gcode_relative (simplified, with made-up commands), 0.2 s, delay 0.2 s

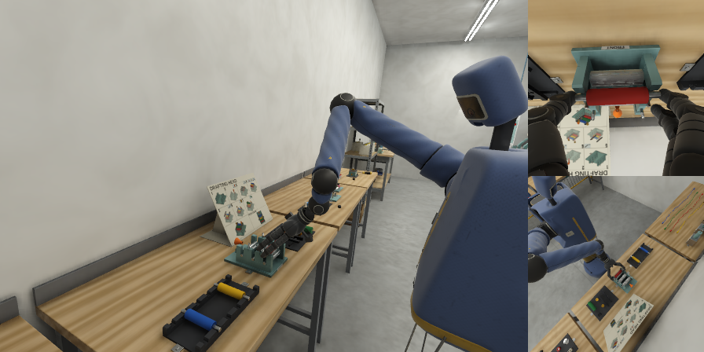R 676 72 956, 63 10 -77, -8 99 7, 131, tips 0 -77 177, 15 79 177, -15 74 179. Base. Camera 124 909 1455, 58 -79 -21, -80 -60 5

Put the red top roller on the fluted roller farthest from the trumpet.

G91 G1 X-0.1 Y-0.1 Z-4.4 A0.0 B0.0 C0.0 S116.6
M100 (middle) 0.0 1.5 -0.1
